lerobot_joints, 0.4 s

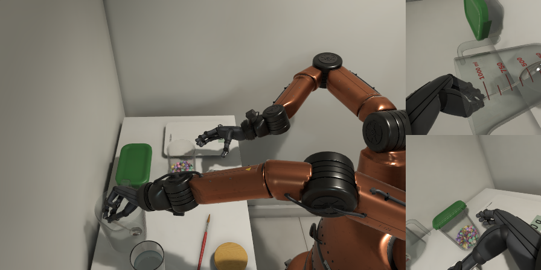R joints 80 70 80 134 22 -52 -14, 521 -227 105, 69 64 -33, 60 -76 -23, 81, tips 13 -19 99, 18 98 99, 3 99 101, -10 99 97. L joints -21 65 -17 58 -114 4 51, 774 24 128, 68 39 -62, -56 82 -10, 0, tips 14 -33 104, 23 -41 104, 6 -44 105, -8 -36 47. Torso joints 24. Camera 561 525 851, -2 -74 -68, -100 3 0
{"right_j1.pos": 79.7, "right_j2.pos": 70.2, "right_j3.pos": 79.7, "right_j4.pos": 133.9, "right_j5.pos": 21.6, "right_j6.pos": -51.9, "right_j7.pos": -13.6, "right_grip.pos": 100, "right_thumb_x.pos": 12.7, "right_thumb_y.pos": -19.4, "right_thumb_z.pos": 98.6, "right_index_x.pos": 17.8, "right_index_y.pos": 98.4, "right_index_z.pos": 98.8, "right_middle_x.pos": 3.4, "right_middle_y.pos": 99.0, "right_middle_z.pos": 100.5, "right_ring_x.pos": -10.3, "right_ring_y.pos": 98.9, "right_ring_z.pos": 96.8, "left_j1.pos": -20.9, "left_j2.pos": 65.0, "left_j3.pos": -16.6, "left_j4.pos": 57.5, "left_j5.pos": -113.9, "left_j6.pos": 3.9, "left_j7.pos": 50.9, "left_grip.pos": 0, "left_thumb_x.pos": 14.2, "left_thumb_y.pos": -32.7, "left_thumb_z.pos": 103.9, "left_index_x.pos": 22.5, "left_index_y.pos": -40.7, "left_index_z.pos": 104.4, "left_middle_x.pos": 5.6, "left_middle_y.pos": -43.9, "left_middle_z.pos": 104.8, "left_ring_x.pos": -8.2, "left_ring_y.pos": -35.9, "left_ring_z.pos": 46.9, "t1.pos": 23.7}

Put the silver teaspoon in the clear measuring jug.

{"right_j1.pos": 79.7, "right_j2.pos": 70.1, "right_j3.pos": 79.7, "right_j4.pos": 133.9, "right_j5.pos": 21.7, "right_j6.pos": -51.9, "right_j7.pos": -13.6, "right_grip.pos": 100, "right_thumb_x.pos": 12.6, "right_thumb_y.pos": -20.0, "right_thumb_z.pos": 98.6, "right_index_x.pos": 17.7, "right_index_y.pos": 97.8, "right_index_z.pos": 98.3, "right_middle_x.pos": 3.4, "right_middle_y.pos": 99.2, "right_middle_z.pos": 100.3, "right_ring_x.pos": -10.4, "right_ring_y.pos": 98.8, "right_ring_z.pos": 96.9, "left_j1.pos": -18.7, "left_j2.pos": 65.5, "left_j3.pos": -12.3, "left_j4.pos": 57.6, "left_j5.pos": -120.1, "left_j6.pos": 6.1, "left_j7.pos": 53.8, "left_grip.pos": 0, "left_thumb_x.pos": 18.6, "left_thumb_y.pos": -51.6, "left_thumb_z.pos": 95.3, "left_index_x.pos": 17.1, "left_index_y.pos": -31.2, "left_index_z.pos": 99.9, "left_middle_x.pos": 4.8, "left_middle_y.pos": -37.4, "left_middle_z.pos": 101.8, "left_ring_x.pos": -8.2, "left_ring_y.pos": -35.9, "left_ring_z.pos": 46.8, "t1.pos": 23.2}
